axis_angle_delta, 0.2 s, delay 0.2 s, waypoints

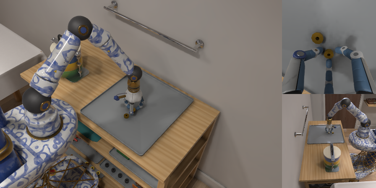R 461 -184 23, 0 -1 -100, 86 51 0, 37, tips 0 -27 146, 23 14 147, -23 13 146. Base. Camera -299 -773 1121, 57 41 -71, 63 -78 5

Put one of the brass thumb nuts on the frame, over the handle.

position: 0.0 0.0 -0.3; rotation: 0.31 -0.91 0.28 0.1; gripper: 2.9; thumb: 0.0 0.8 0.0; index: -0.4 -0.3 0.0; middle: 0.4 -0.2 0.0
base: 0.0 0.0 0.0
